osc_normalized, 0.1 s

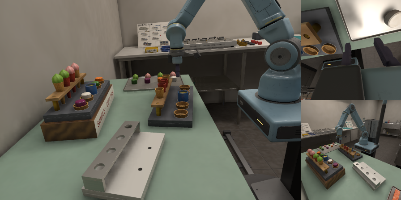R 454 -140 930, 0 1 -100, -7 -100 -1, 51. Base. Camera 529 814 1186, 6 -93 -37, -100 -4 -8

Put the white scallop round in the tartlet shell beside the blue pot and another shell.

[0.021, -0.121, -0.019, 0.002, 0.000, 0.022, -0.41, 0.000, 0.000, 0.000]
